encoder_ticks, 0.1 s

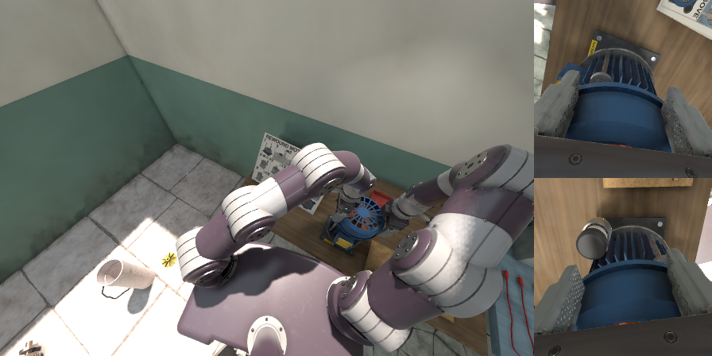R joints 26 25 24 107 -1 23 -110, 378 -349 236, 1 -1 -100, -100 9 -1, 80. L joints -48 52 5 79 0 44 -46, 393 -178 234, 1 0 -100, 100 -8 1, 80. Torso joints 849. Base. Camera 12 17 914, 55 16 -82, 27 -96 0
2349,2335,2320,3266,2041,2312,792,80,1503,2641,2103,2942,2045,2549,1521,80,849,0,0,2048

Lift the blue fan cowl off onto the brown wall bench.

2333,2292,2301,3285,2048,2358,801,80,1503,2610,2091,2946,2047,2586,1512,80,849,0,0,2048
